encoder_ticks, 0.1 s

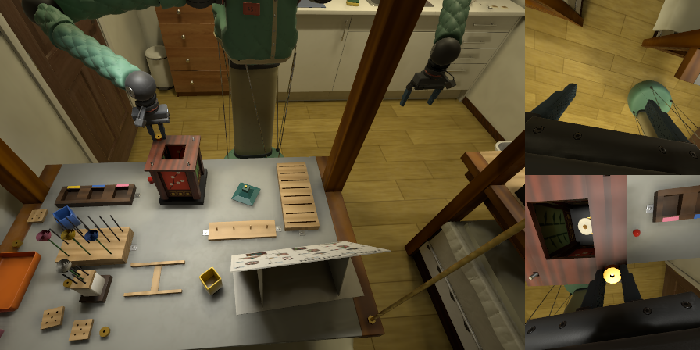R joints 68 81 -83 129 -103 80 45, 538 -423 237, 0 0 -100, 8 -100 0, 24. L joints 16 107 -39 126 91 -63 27, 478 598 284, 0 0 -100, 0 -100 0, 110. Torso joints 830. Base. Camera 1317 -161 937, -62 10 -78, 12 99 3
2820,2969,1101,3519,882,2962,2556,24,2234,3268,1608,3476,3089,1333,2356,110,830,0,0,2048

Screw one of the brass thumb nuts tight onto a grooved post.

2804,2967,1119,3517,881,2966,2863,10,2234,3268,1607,3476,3089,1333,2356,110,830,0,0,2048
